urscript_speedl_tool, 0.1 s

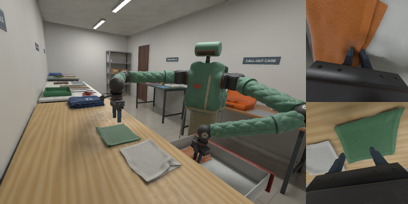R -208 322 843, 0 100 0, -55 0 84, 75. L 317 567 815, -7 99 11, 55 13 -83, 21. Base. Camera 1264, 1 24 97, 100 -6 0

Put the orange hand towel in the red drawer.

speedl(in_tool([0.000, 0.000, 0.000, 0.00, 0.00, 0.00]), a=5) # right
rq_move(82) # right
speedl(in_tool([0.000, -0.016, -0.003, -0.05, -0.03, -0.01]), a=5) # left
rq_move(220) # left
set_base([0.000, 0.000, 0.00])
